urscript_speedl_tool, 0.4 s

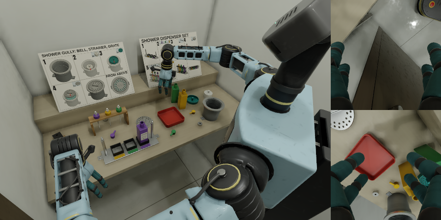R 35 602 866, 0 100 -1, 27 1 96, 58, tips 19 -37 131, 19 37 131, -19 37 131, -19 -37 131. L -249 649 303, 0 100 0, 96 0 -27, 112, tips 19 66 131, 19 -66 131, -19 -66 131, -19 66 131. Base. Camera 778, 4 66 75, 100 -6 0

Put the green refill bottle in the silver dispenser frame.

speedl(in_tool([-0.010, 0.222, 0.022, -0.01, -0.01, 0.62]), a=5) # right
rq_move(123) # right
set_thumb([0.000, 0.000, 0.000]) # right
set_index([0.000, 0.000, 0.000]) # right
set_middle([0.000, 0.000, 0.000]) # right
set_ring([0.000, 0.000, 0.000]) # right
speedl(in_tool([0.000, 0.000, 0.000, 0.00, 0.00, 0.00]), a=5) # left
rq_move(0) # left
set_thumb([0.000, 0.000, 0.000]) # left
set_index([0.000, 0.000, 0.000]) # left
set_middle([0.000, 0.000, 0.000]) # left
set_ring([0.000, 0.000, 0.000]) # left
set_base([0.000, 0.000, 0.000])
